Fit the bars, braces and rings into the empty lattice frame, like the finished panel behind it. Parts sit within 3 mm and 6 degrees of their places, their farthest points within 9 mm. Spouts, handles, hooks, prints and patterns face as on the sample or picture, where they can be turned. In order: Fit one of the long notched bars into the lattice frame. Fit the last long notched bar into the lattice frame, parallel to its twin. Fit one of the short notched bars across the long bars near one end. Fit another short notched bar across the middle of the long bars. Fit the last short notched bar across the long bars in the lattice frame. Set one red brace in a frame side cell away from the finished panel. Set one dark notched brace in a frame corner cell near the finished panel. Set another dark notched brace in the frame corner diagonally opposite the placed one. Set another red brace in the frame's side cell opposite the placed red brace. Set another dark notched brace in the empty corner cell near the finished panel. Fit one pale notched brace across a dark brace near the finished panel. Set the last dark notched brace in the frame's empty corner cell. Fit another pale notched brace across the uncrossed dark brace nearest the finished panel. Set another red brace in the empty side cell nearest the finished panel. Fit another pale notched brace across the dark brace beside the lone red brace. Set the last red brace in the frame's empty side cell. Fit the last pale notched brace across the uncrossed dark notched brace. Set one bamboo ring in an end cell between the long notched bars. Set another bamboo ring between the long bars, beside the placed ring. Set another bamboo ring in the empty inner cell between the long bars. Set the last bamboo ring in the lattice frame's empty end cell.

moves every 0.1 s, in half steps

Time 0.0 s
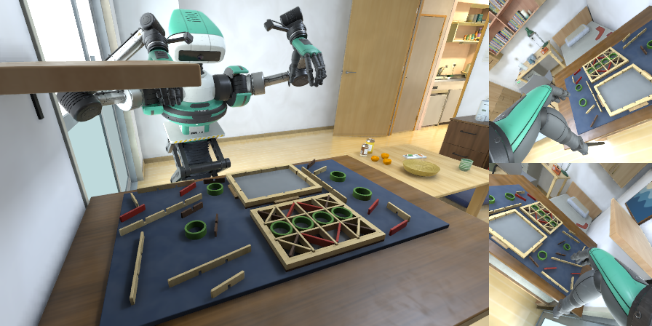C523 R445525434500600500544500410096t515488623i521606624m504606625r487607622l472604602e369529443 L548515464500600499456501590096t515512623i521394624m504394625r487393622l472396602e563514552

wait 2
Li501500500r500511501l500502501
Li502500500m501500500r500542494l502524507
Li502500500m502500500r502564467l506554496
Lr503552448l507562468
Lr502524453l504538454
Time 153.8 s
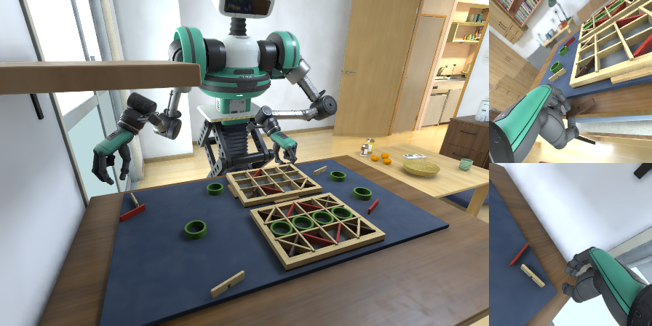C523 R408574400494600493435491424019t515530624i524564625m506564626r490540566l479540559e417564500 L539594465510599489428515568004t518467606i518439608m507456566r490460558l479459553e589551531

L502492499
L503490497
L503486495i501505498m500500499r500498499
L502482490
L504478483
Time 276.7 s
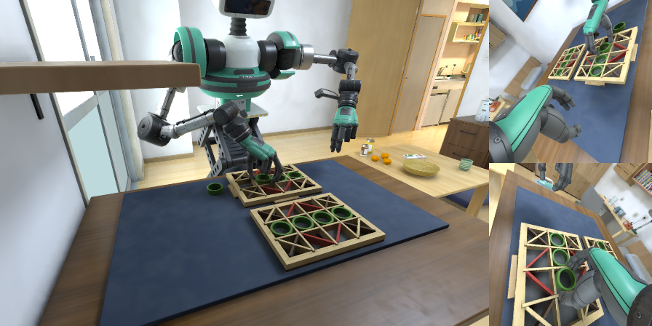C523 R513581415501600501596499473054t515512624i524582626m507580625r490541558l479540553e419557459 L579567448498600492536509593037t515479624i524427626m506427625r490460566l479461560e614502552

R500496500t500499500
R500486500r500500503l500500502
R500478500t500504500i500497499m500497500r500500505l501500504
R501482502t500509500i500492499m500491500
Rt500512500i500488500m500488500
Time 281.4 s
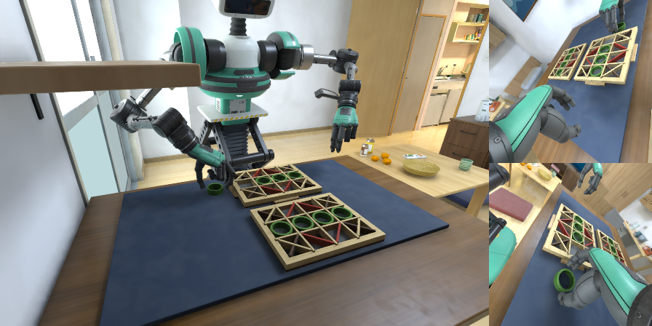C523 R477584408501600499599499511056t515511624i523583626m506582626r490540566l478539560e396545463 L579567448498600492536509593037t515479624i524427626m506427625r490460566l479461560e614502552

R503510500t500505500
Rt500504500i500495500m500494500
Rt500504500i500495500m500494500
Rt500504500i500494500m500494500
Rt500499500i500494500m500500499
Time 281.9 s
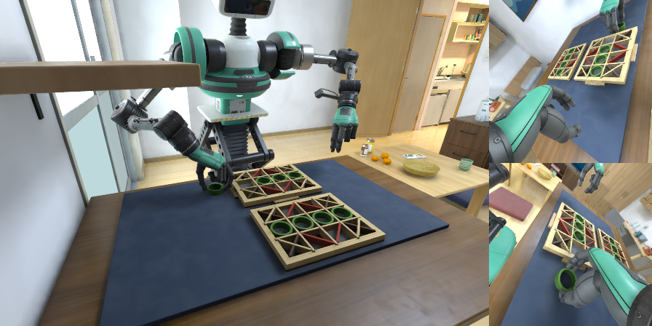C523 R477585408501600499599499511045t515516625i523576626m506575626r490540566l478539560e396545463 L579567448498600492536509593037t515479624i524427626m506427625r490460566l479461560e614502552

Rt500501500i500498500m500498499
Rt500507499i500497499m500496498r500500499l501500499
R500496500t501514498i500495498m500493498r500500497l501500497
R500480500t501517497i499493498m500492498
R503462500500502500500r500500497l501500497
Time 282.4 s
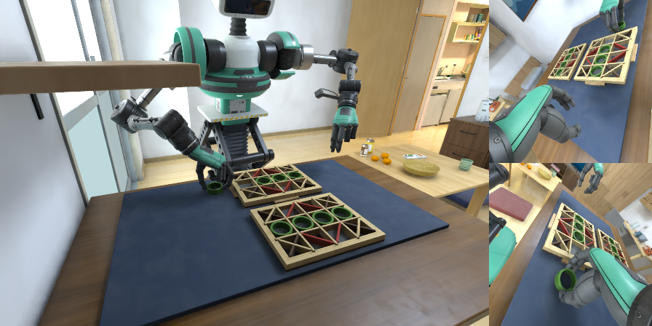C523 R477584408501600499599499511043t515516624i524573625m506574625r490540564l479539558e396545463 L579567448498600492536509593037t515479624i524427626m506427625r490460566l479461560e614502552

R513458502497508500500r500500497l501500497
R531462505496514501500m500492498
R552470508493522501500r500500497l500500498e519516494
R567478510490530501500r500500497l500500498e530524495
R574490512489536502500e539530495
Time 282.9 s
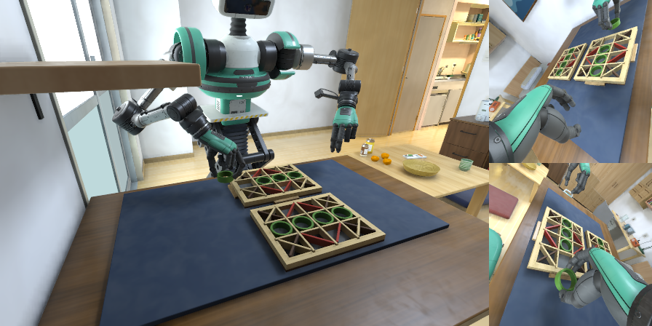C523 R485575409501600495600499498042t515516624i523573625m506574625r490540560l479539554e399547461 L579568448498600492536508593037t515479624i524427626m506427625r490460566l479461560e614502552

R574500512489534502500r500501497l500501498e546532494
R562512510491528502500e543530500
R542516505493520501500
R521512503
Rr499501499l500501499
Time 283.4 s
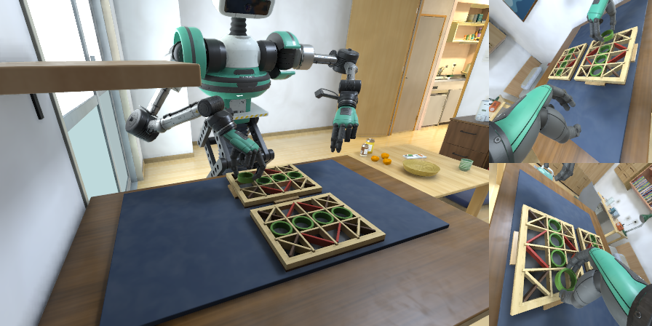C523 R501577411496599487596500473042t515516624i523573625m506574625r490541557l479540552e409553461 L579567448498600492536509593037t515479624i524427626m506427625r490460566l479461560e614502552

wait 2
Rr500502499l500501500
hold
R500504500497500503500
R501510502495500504500
R501510502
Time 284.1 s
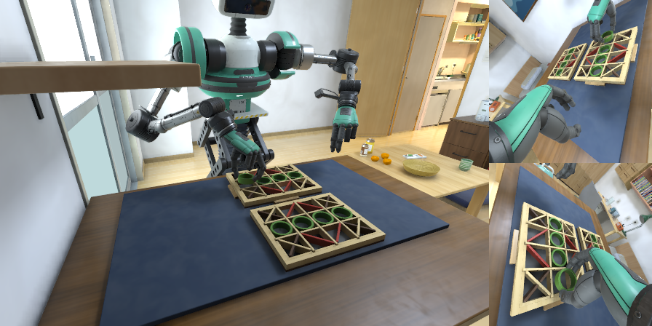C523 R501578411495599485596501474042t515516624i523573625m506574625r490543556l478542551e409553461 L579567448498600492536509593037t515479624i524427626m506427625r490460566l479461560e614502552

R501510502
R501506504
R502502506
R501502504504500499500
R499506498510500496500
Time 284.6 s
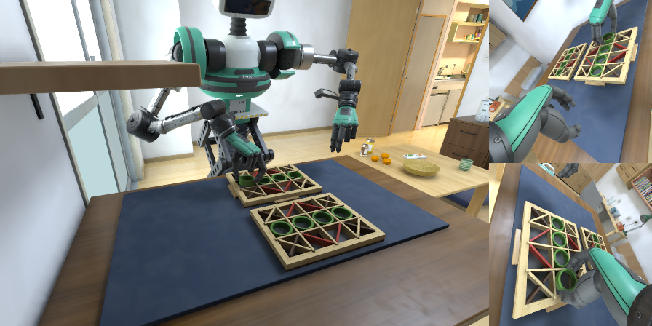C523 R501580412495599485596501474042t515517624i523573625m506574625r490543556l478542551e409554461 L579567448498600492536509593037t515479624i524427626m506427625r490460566l479461560e614502552

R496510495515500492500
R498510494516500491500
R497508497
hold
hold
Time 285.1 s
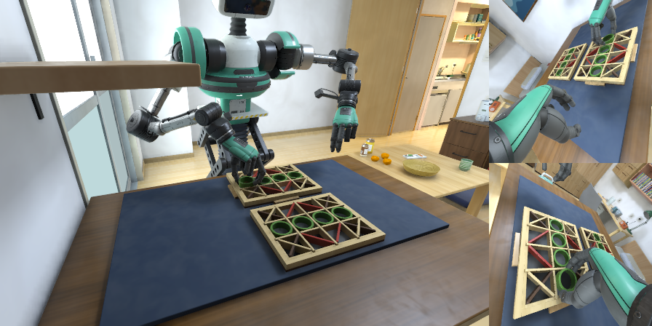C523 R501582411500600496596498474042t514516624i523573625m506574625r490543556l478542551e409554462 L579567448498600492536509593037t515479624i524427626m506427625r490460566l479461560e614502552

R500502500501500502500t501508499i500497500m500496499
R500500500t500501500i500500501m500499500
Rt500499500i500501500m500501500
Rt500499500i500502500m500502500
R500500500t500498500i500503500m500503500
Rt500498500i500504500m500503500
Rt500496500i500505500m500504500
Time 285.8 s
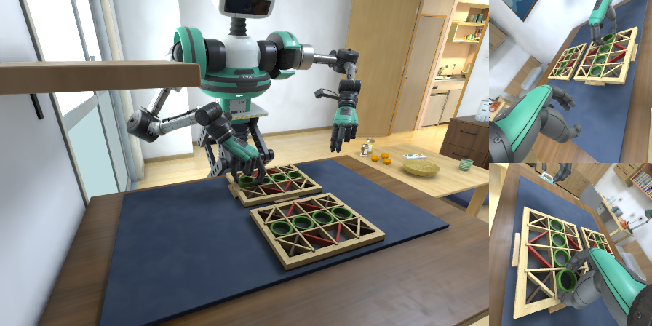C523 R501581411500600496596499474047t514513624i524575625m506576625r490543556l478542551e409554461 L579567448498600492536509593037t515479624i524427626m506427625r490460566l479461560e614502552

Rt500498500i500506500
Rt500499500i500506500
R501494502
R501482502i500506500
R500476500t501506500i501496500m500496500r500497511l501497509
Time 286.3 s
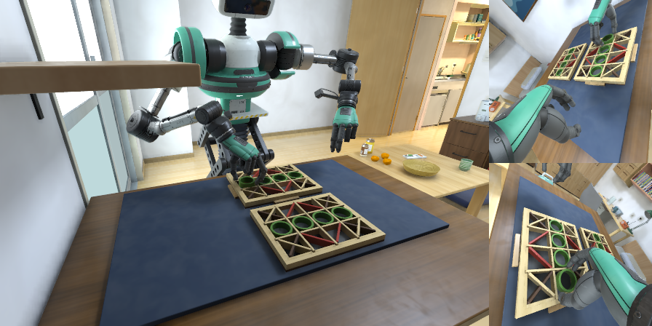C523 R501580411500600496596499474054t514511624i523581625m506580625r490543556l478542551e409553461 L579567448498600492536509593037t515479624i524427626m506427625r490460566l479461560e614502552

R499484498t501512500i501488500m500490500
R499494498502500499500t501513500m500490500
R497498500t500503500i499500500m500499500r500500502l500500502
R497498500502500499500i499500500m500499500
Rt500502500i500497500m500498500
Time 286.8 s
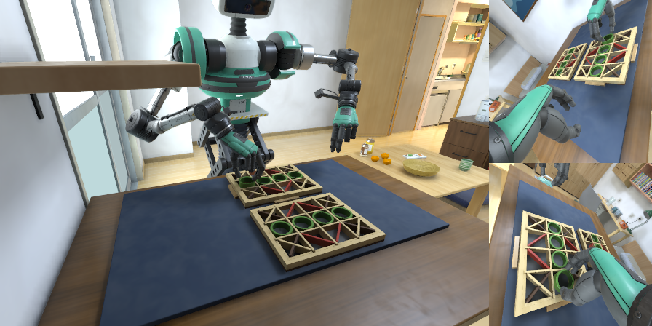C523 R501578411501600497596499474037t515521624i523573625m506572625r490540566l479539560e409553460 L579567448498600492536509593037t515479624i524427626m506427625r490460566l479461560e614502552

R497500500503500500500t500504499i500497500m500496499l500500499
Rt500501500i501500500m500499500l501500500
R499500498502500499500t500501500i500501500m500499500
R500504500t500505500i500497500m500498500r500500499l500500499
R500510500t500502500i500497500m500499500r500500501l500501500
